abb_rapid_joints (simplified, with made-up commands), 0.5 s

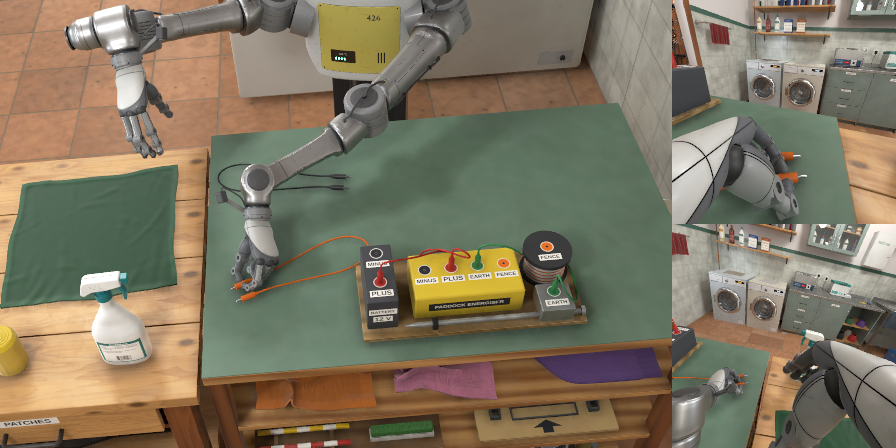R joints 81 70 -36 64 -89 85 -159, 703 -351 295, 0 37 -93, 100 0 0, 104, tips 9 -10 133, 25 112 135, 7 113 135, -11 113 131. L joints 88 -8 -76 27 34 -60 128, 876 -180 5, 47 -40 -79, -70 -71 -6, 0, tips 18 -39 122, 20 -62 123, 7 -47 70, -11 -45 62. Torso joints 559. Base. Camera 1958 244 1459, -66 -12 -74, -14 99 -4
T_ROB_R: MoveAbsJ [81.1,70.3,-35.9,63.9,-88.8,85.1,-159.0], v10, fine, tool0;
T_ROB_R: g_MoveTo 103.7;
T_ROB_R: Set_thumb [8.8,-10.0,133.1];
T_ROB_R: Set_index [24.9,112.2,134.9];
T_ROB_R: Set_middle [6.5,112.7,135.3];
T_ROB_R: Set_ring [-11.4,113.1,131.3];
T_ROB_L: MoveAbsJ [88.3,-7.7,-75.9,27.4,34.1,-60.1,127.5], v10, fine, tool0;
T_ROB_L: g_MoveTo 0.0;
T_ROB_L: Set_thumb [17.8,-39.5,122.2];
T_ROB_L: Set_index [19.9,-61.5,122.8];
T_ROB_L: Set_middle [7.1,-46.7,70.1];
T_ROB_L: Set_ring [-10.6,-44.6,62.2];
Set_torso [558.5];
Set_base [0.0,0.0,0.0];

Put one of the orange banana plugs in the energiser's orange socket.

T_ROB_R: MoveAbsJ [81.1,70.3,-35.9,64.0,-88.8,85.0,-158.9], v10, fine, tool0;
T_ROB_L: MoveAbsJ [89.3,-0.9,-75.0,41.3,34.1,-67.7,130.0], v150, fine, tool0;
T_ROB_L: Set_thumb [20.9,-65.7,109.1];
T_ROB_L: Set_index [24.1,-38.2,108.5];
T_ROB_L: Set_middle [7.1,-49.0,68.1];
T_ROB_L: Set_ring [-10.6,-46.8,60.4];
Set_base [-0.1,0.0,0.0];
